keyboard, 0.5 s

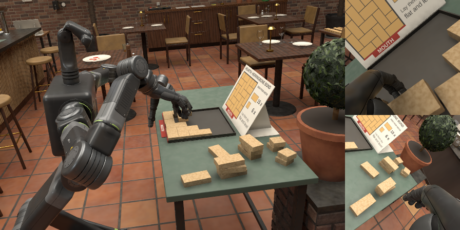R -50 434 950, 0 100 0, 85 0 52, 96, tips 15 -12 123, 21 106 124, 4 106 125, -13 107 122, -28 104 102. L 5 732 1658, 0 100 0, -99 0 -10, 51, tips 16 -14 125, 24 -80 125, 6 -80 125, -10 -42 57, -22 -41 52. Base. Camera 783, -3 41 91, 100 7 0

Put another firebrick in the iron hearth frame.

L> f19 x14
